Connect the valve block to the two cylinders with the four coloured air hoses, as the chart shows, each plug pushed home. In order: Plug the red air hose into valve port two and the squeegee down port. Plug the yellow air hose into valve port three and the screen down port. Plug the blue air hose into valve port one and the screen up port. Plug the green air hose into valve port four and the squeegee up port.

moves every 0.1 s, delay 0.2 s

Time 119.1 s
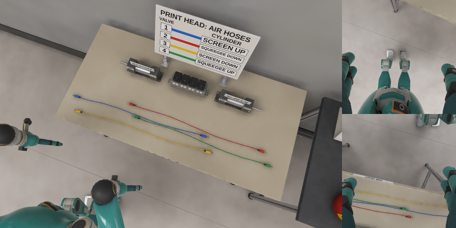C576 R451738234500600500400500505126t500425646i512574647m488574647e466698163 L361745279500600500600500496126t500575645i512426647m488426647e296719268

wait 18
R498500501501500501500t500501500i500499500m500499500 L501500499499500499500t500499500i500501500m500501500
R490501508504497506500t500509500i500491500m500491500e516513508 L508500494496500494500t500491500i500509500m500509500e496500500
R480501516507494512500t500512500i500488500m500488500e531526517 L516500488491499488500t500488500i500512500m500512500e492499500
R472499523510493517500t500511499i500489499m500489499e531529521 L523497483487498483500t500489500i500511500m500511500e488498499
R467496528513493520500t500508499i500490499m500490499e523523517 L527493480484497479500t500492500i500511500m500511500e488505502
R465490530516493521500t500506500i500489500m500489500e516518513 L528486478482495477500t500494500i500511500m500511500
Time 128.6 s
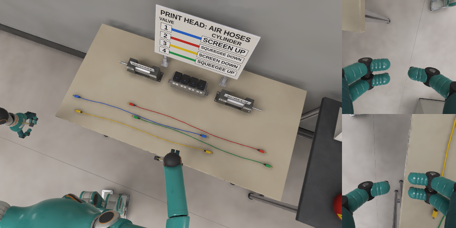C576 R505785259500600500523500597023t500479629i512520630m488520630e505708186 L324785305500600500476500403024t500521629i512480630m488480630e270712254

B514465495
B515464495
B515463495
B515462495
B516461495
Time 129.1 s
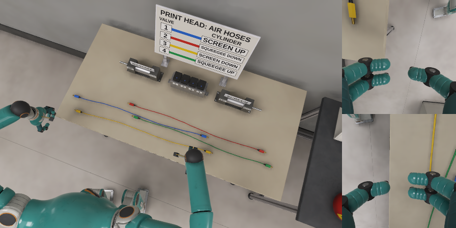C576 R527785263500600500525500597023t500479629i512520630m488520630e525708189 L347785312500600500474500403024t500521629i512480630m488480630e291712262

B516461495
B516461494
B516461494
B516461495
B515461495
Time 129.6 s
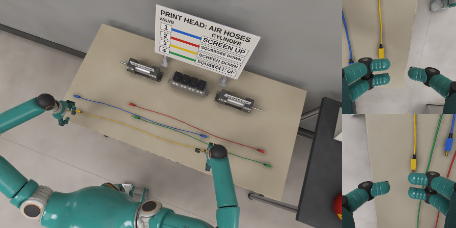C576 R551785267500600500527500596023t500479629i512520630m488520630e547708193 L372785320500600500472500404024t500521629i512480630m488480630e315712271

B515461495
B515462495
B515463495
L499500500 B515464494
B515465495
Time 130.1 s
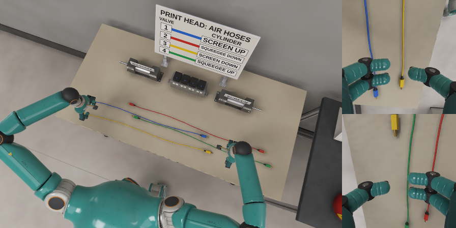C576 R575785270500600500528500596023t500479629i512520630m488520630e570708197 L397785327500600500470500405024t500521629i512480630m488480630e339712279

B514466495
B513467496
B512469496
B512471496
B511473496
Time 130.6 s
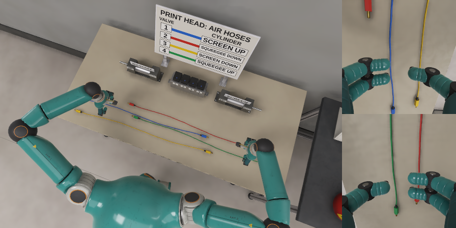C576 R596785273500600500530500595023t500479629i512520630m488520630e590708200 L419785333500600500468500405024t500521629i512480630m488480630e361712286

B510474496
B510476497
B509478497
B508481497
B507483498
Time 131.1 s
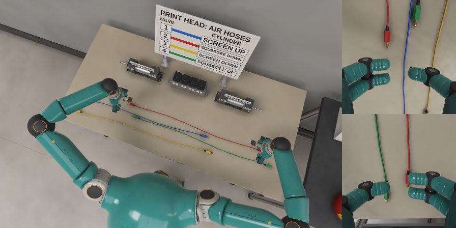C576 R612785275500600500532500595023t500479629i512520630m488520630e606708201 L436785337500600500467500406024t500521629i512480630m488480630e378712291

B506485498
B505488498
B504490498
B503493499
B502495500
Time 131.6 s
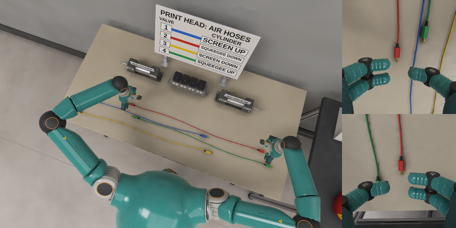C576 R622785275500600500532500595023t500479629i512520630m488520630e615708202 L446785339500600500466500406024t500521629i512480630m488480630e388712294

hold
hold
hold
R497513501 L498514500
R496527502500501500500 L498528501
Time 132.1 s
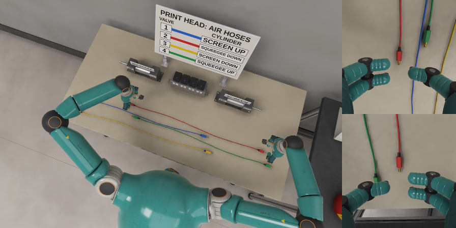C576 R624785276500600500533500595023t500479629i512520630m488520630e618708203 L448785340500600500466500406024t500521629i512480630m488480630e391712295

R495534503 L497534501
R495534502500501500500 L497534500
R495531501 L498532500e502508506
R498526501 L499526500e504506506
R499520500 L499520500e503505505
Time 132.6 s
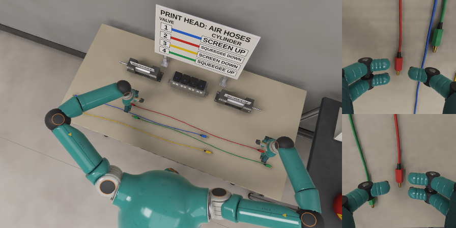C576 R621801277500600500534500594023t500479629i512520630m488520630e621712207 L447801340500600500466500406024t500521629i512480630m488480630e391717297

R499514500 L500514500
R500508500 L500508500
hold
hold
hold
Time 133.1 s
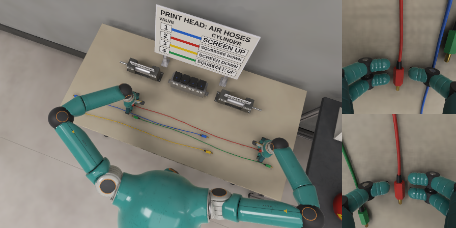C576 R621809277500600500534500594023t500479629i512520630m488520630e624716210 L446809340500600500466500406023t500521629i512480630m488480630e392719300

Rt500505500i500495500m500495500 Lt500495500i500505500m500505500
hold
Lt500495500i500505500m500505500
Rt500503500i500495500m500495500 Lt500497500i500505500m500505500
Ri500495500m500495500 Lt500497500i500505500m500505500
Rt500503500i500495500m500495500 Lt500497500i500505500m500505500
Rt500499500i500495500m500501500 Lt500502500i500505500m500499500
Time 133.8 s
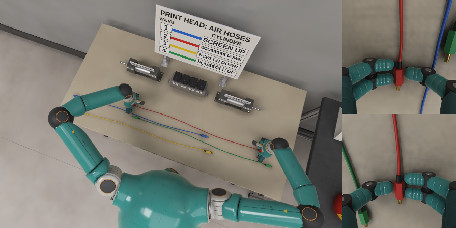C576 R621809277500600500534500594013t500484629i512515630m488515630e624716210 L446809340500600500466500406012t500515629i512486630m488486631e392719300

Rt500498500i500495500m500501500 Lt500500499i500501500m500501500
Rt500503498i500498498m500497498 Lt500493496i500504497m500506497
Rt500511494i500495496m500491496 Lt500486492i500508494m500511494
Rt500512494i500494496m500490496 Li500509494
Rt500506497i500497498m500495498 Li500509495m500511495
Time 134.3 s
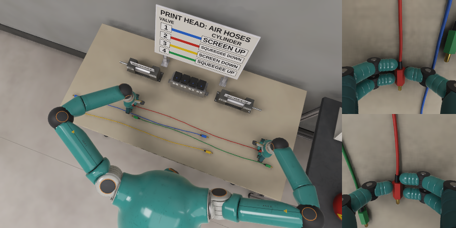C576 R621809277500600500534500594009t500484629i512509631m488512630e624716210 L446809340500600500466500406009t500515629i512490631m488488631e392719300

Rt500506497i500495498m500494498 Lt500490495m500510495
Rt500507497m500493498 Lt500489494m500511494
Rt500508496i500494497m500493497 Lt500491495i500508496m500510495
Rm500492497 Lt500493496i500506497m500508496
Rt500509495i500493497 Lt500495498i500504499m500506498
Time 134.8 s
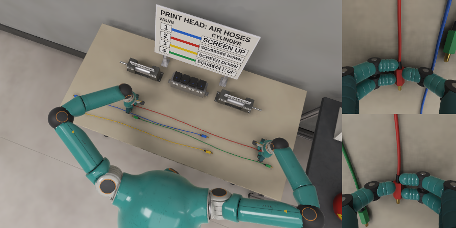C576 R621809277500600500534500594005t500487629i512508630m488510630e624716210 L446809340500600500466500406005t500512628i512491630m488489630e392719300

Rt500510495m500491496 Lt500498500i500502500m500504499
Rt500510494i500492496
Rt500511494m500490496
hold
Rt500512493i500491495m500489495
R500498500 L500498500
R500493500t500513492i500490494m500488494 L500493500
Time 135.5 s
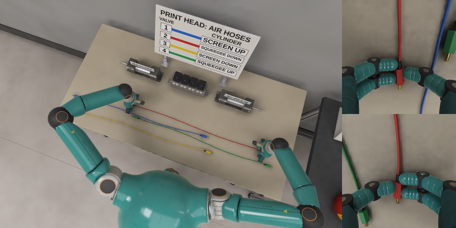C576 R621808277500600500534500594004t500487629i512508630m488510630e624716210 L446809340500600500466500406006t500513629i512490631m488489631e392719300

R498486501 L502487499
R495481502t500514491i500489494m500487493 L504481498t500496498i500503498m500504498
R493479502 L506478498t500495497i500504498m500505498
R492479503t500515490i500488493 L508478497
R494484503t500516489m500486492 L507484498t500494497m500506497
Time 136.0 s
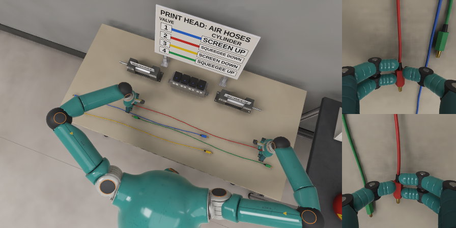C576 R619802277500600500534500594004t500487629i512508630m488510631e622714208 L448802339500600500466500406005t500513630i512492630m488490631e392718298

Li500504498
R500499500t500517489i500487492m500485492 L501499500t500493496i500504498m500507497
R500500500
Rt500518488i500486491m500484491 Lt500492495i500504498m500508496
Lt500491495i500505498
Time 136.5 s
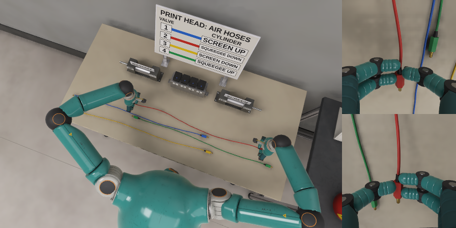C576 R617796278500600500534500594004t500488630i512508631m488510631e621713207 L450797339500600500466500406004t500513630i512494630m488490631e392715298

Li500505497m500509495
hold
R493499504500497500500 L500499500500502500500t500490494i500506497m500510495
R482496511500491500500 L501498501500506500500
R472494518500485500500 L503496503500510500500t500489493i500507496m500511494
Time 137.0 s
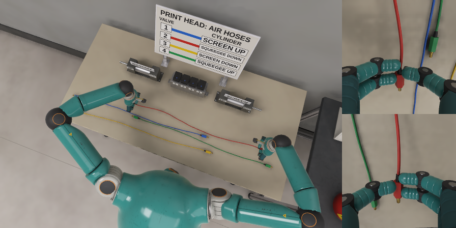C576 R617796278500600500533500594004t500488630i512508631m488510631e621713207 L450797339500600500465500406003t500512630i512494630m488490631e392715298

R464493523500480500500 L504495504501513500500e504497501
R458492526500477501500 L505494505501515500500t500487492m500512494e504496501
R457491527501476501500e518563547 L506492505501517500500i500508495m500512493e504498502
R458492527501477500500e508558554 L507492505501520500500e504499502
R460493525500479500500e497545556 L507492506501524499500t500486491i500509495m500514493e504499502
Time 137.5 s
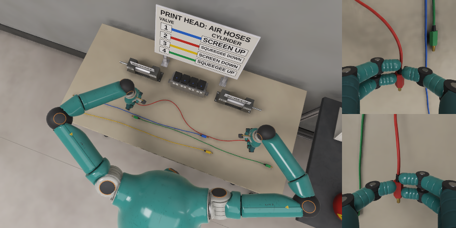C576 R598792290499600501500499600004t500488630i512508631m488510631e630729219 L452794341500600501445501416003t500512630i512494630m488490632e394715298

R461494524500480501500e490526552 L507491507501526499500
R460496524501481501500e486508546 L508492507502526500500
R458497525501481501500e482502546 L509494507502526500500
R456497526501480501500e478501547 L508495508501525500500t500485489i500509494m500514492
R453499527501479501500e474496546 L508497507501525500500
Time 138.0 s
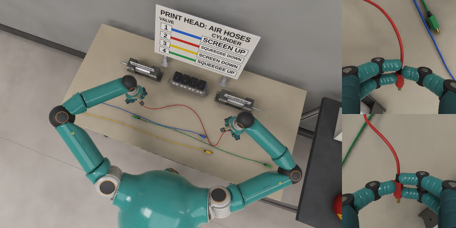C576 R576789303498600502461498592004t500488630i512508631m488510631e628749247 L456789344502600503413503451002t500512631i512495630m488490632e396714300

R451499528501479500500e469496546 L509499507502526499500
R449501529501480501500e464497545 L509500507502525499500
R448504529501481501500e462495541 L508503507501521500500
R448504529501481501500e460497537 L506503505501514500500
R448505529501481501500e456501535 L502501502501507500500
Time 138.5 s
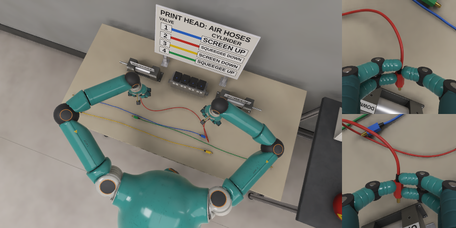C576 R548789319497600501428497570004t500488630i512508631m488510631e612748273 L461789348504600504400505496002t500512631i512495630m488490632e399716302

R449506527501482501500 L500500500
R451505526501483500500
R458504523501485500500 L501501501500503499500
R468504518501489501500 L504503503500509499500
R478504514501492501500 L507506506500515500500
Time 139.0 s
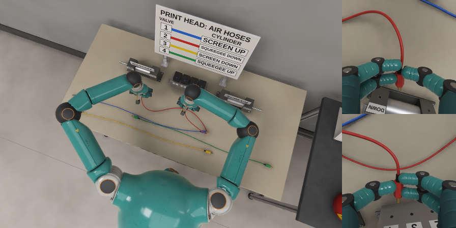C576 R520791333496600500409497541004t500488630i512508631m488510631e587748292 L462789349505600505400504507002t500512631i512495630m488490632e401716304

R486505513501494501500 L510509509501520500500
R492508513501497501500 L511514513501520500500
R497512515501498500500 L510517516501515500500
R501515516 L509516516501508500500
R503514513 L506514514
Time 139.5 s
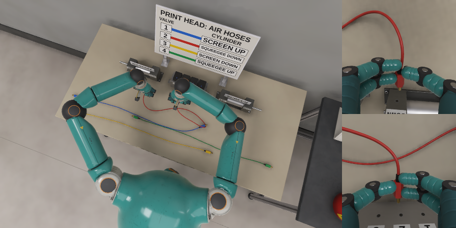C576 R510795341495600501405495530004t500488630i512508631m488510631e574749297 L467794354506600503407505537002t500512631i512495630m488490632e404720307

R503509509 L503509509
R502504504 L501504503
hold
L500500500
hold
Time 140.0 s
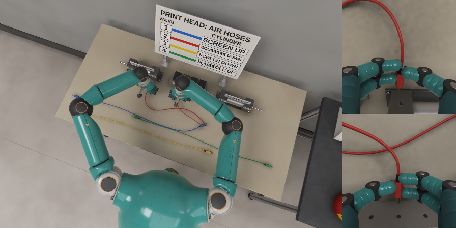C576 R512800347496600501404495529004t500488630i512508631m488510631e571752298 L469800359506600504409504541002t500512631i512495630m488490632e409725311

hold
hold
hold
hold
hold
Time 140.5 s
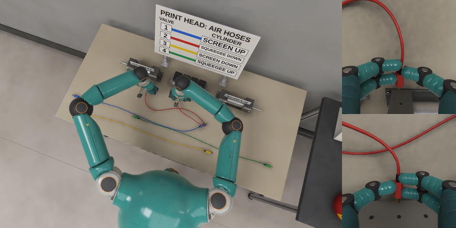C576 R512800346496600501404495529004t500488630i512508631m488510631e571752298 L469800360506600504409504541002t500512631i512495630m488490632e409725311

hold
hold
hold
R501499504 L501500504e505497501
R502499508 L503499509
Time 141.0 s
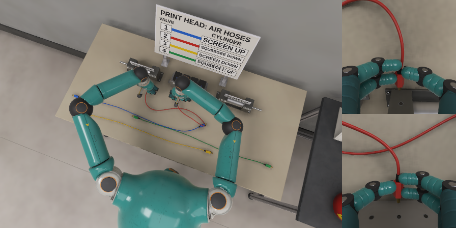C576 R512800346496600501404495529004t500488630i512508631m488510631e571752298 L469800359506600504409504541002t500512631i512495630m488490632e409725311

R503499510 L504499511500499499500
R503500510 L503500510500498499500
R503499510 L503500510
R503499510 L503500509
R503499510 L503500509
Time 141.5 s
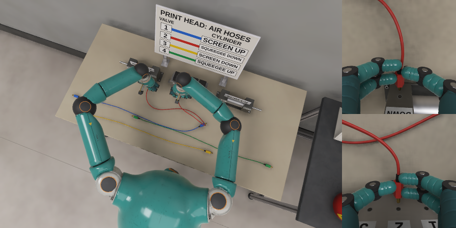C576 R513800351495600501404495529004t500488630i512508631m488510631e569751298 L471799364507600504408505539002t500512631i512495630m488490632e412725312

R502500508 L503500508
R501500504501500500500 L502500505
Rt500519486i500485490m500483490 L501499503t500484489i500510494m500515492
Lt500483488i500511493m500516491
R500500502 Lt500481486i500512492m500518490
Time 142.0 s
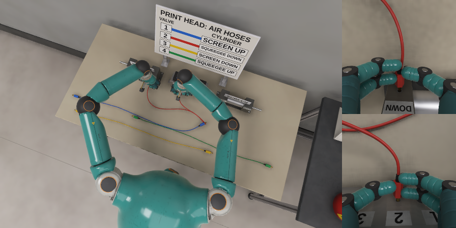C576 R514799354496600502404495529004t500488630i512508631m488510631e567751298 L472799367507600504408505539002t500512631i512495630m488490632e416727314

Lt500480485i500513491m500518489
hold
hold
hold
hold
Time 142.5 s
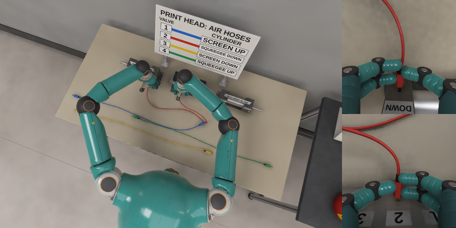C576 R514799354496600502404495529004t500487630i512508631m488509631e567751298 L472799367507600504408505539002t500512631i512496630m488490632e416727314

hold
hold
hold
hold
hold
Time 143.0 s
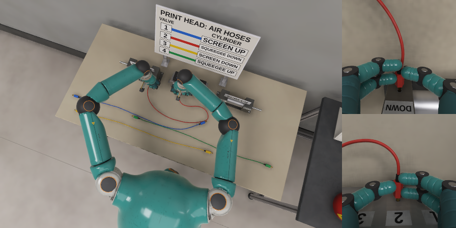C576 R514799354496600502404495529004t500487630i512508631m488509631e567751298 L472799367507600504408505539002t500512631i512496630m488490632e416727314

hold
L500500500502500499500
L498501496503500499500
L496502493503500499500t500481486i500512492
L496502492503501499500t500485489i500509494m500515492
L497501495502501499500
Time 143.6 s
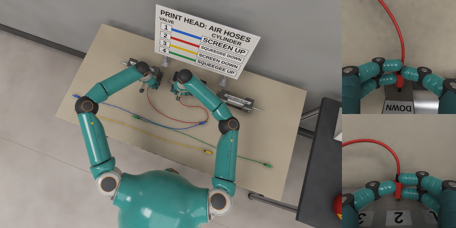C576 R514799355495600502404495529004t500487630i512508631m488509631e567751298 L471800367508600506408505539001t500512631i512496630m488490632e414726313

hold
hold
hold
hold
L501499503497499501500
L502499506495499502500
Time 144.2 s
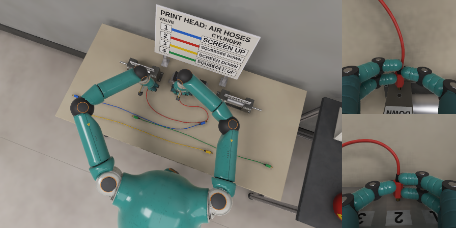C576 R514799355495600502404495529004t500487630i512508631m488509631e567751298 L470800364509599509408505540002t500512631i512496630m488490632e410725312

L504499507496499502500
L504499507
L503500507
L502500506
L502500506t500483488i500511493m500516491
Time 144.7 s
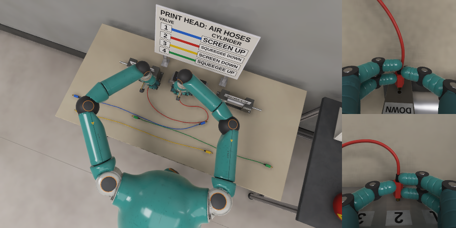C576 R514799355495600502404495529004t500487630i512508631m488509631e567751298 L472800367507600504408505538002t500512631i512496630m488490632e415727314

Lt500481486i500512492m500518489
Lt500480485i500513491m500519489
hold
hold
L501500503501500499500e499496498
L500500500503500499500
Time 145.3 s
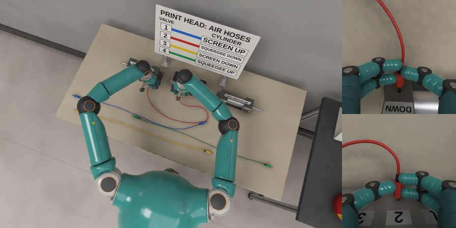C576 R514799355495600502404495529004t500487630i512508631m488509631e567751298 L472800367506600503408505538002t500512631i512496630m488490632e416727314

L499501497503500499500
L498501495502500499500
R501500501 L496501494502500499500t500483487i500511493m500517490
L496500494503500499500t500485489i500509494m500515491
hold
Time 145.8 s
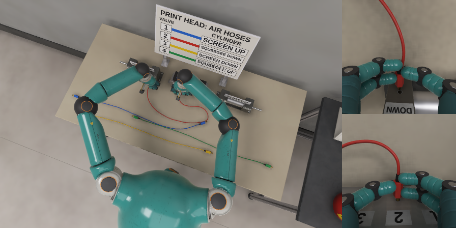C576 R514799355495600502404495529004t500487630i512508631m488509631e567751299 L471800366508599507408504539001t500511631i512496630m488490632e413725313

L500500499500500499500
hold
hold
L501500504
L503500508500499500500
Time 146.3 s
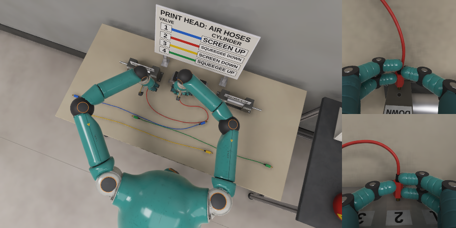C576 R514799355495600502404495529004t500487630i512508631m488509631e567751298 L471800365509599510408505539001t500512631i512496630m488490632e410725312

L504500510
L503500508501500500500
L502500505
Lt500483487i500511492m500516490
Lt500481486i500512492m500518490
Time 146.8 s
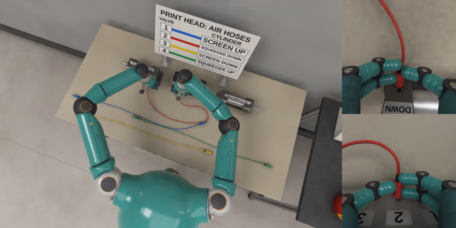C576 R514799355495600502404495529004t500487630i512507631m488509631e567751298 L472800367509599510408505538002t500512631i512496630m488490632e413726313

Lt500480484i500513490m500519488
L501499505
L500499503500500500500
L500499500i500513491
L499500498499500500500
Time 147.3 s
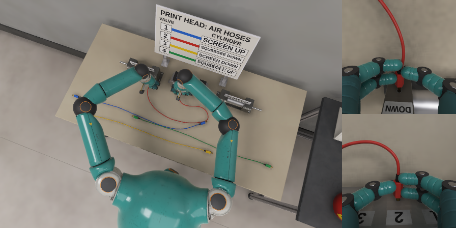C576 R514799355495600502404495529004t500487630i512507631m488509631e567751298 L471800367509599510408505538001t500511631i512496630m488490632e413726313

L498500495
L497500494499500501500t500483487i500510493m500517490
L497500495499500501500t500484489i500509494m500515492
L498500497
hold
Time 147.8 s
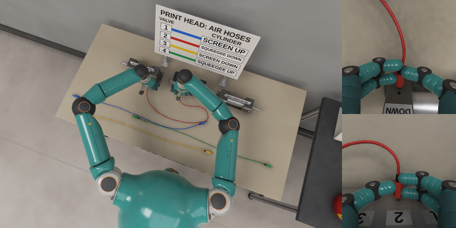C576 R514799355495600502404495529004t500487630i512507631m488509631e567751298 L471800366509599509408505538001t500512631i512496630m488490632e411725312

L500500500
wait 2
L502499504502499499500
L504499507503498498500
L503499508502498499500e504499501
L502500507e507498502
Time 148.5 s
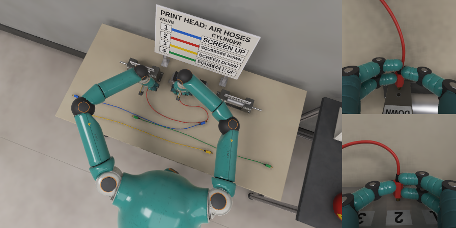C576 R514799355495600502404495529004t500487630i512507631m488509631e567751298 L471800365509599510407505537001t500512632i512496630m488490632e411725312

L502500504
Lt500483488i500510493m500516491
Lt500482486i500511492m500517490
Lt500480484i500512491m500519488
Li500513491
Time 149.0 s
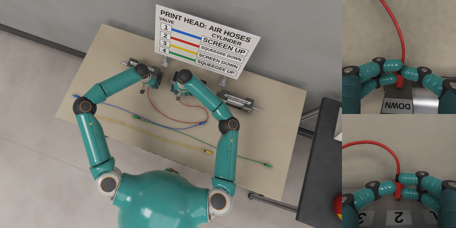C576 R514799355495600502404495529004t500487630i512507631m488509631e567751298 L472800368509599512407505536001t500512632i512496630m488490632e413725313

L499501498499500500500
L497501494498500500500
L496501492498500501500t500482487i500510493m500517490
L497501493498500501500t500484489i500509494m500515492
L498500495
hold
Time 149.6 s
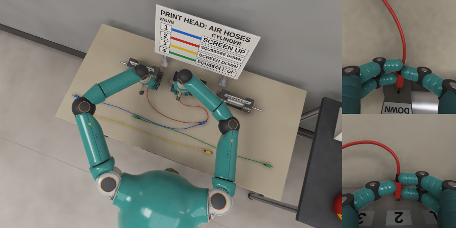C576 R514799355495600502404495529004t500487630i512507631m488509631e567751298 L471800366509599510407505536001t500512632i512497630m488490632e412725312

hold
hold
L502499505498499501500
L504498509496498501500
L504499509497499501500
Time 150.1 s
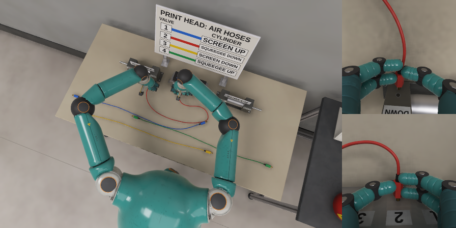C576 R514799355495600502404495529004t500487630i512507631m488509631e567751298 L470800365508599508407505536001t500512632i512497630m488490632e411725312

L503500507
L502500505
Lt500482487i500510493m500517491
Lt500481485i500512491m500518489
Lt500479483i500513490m500519488
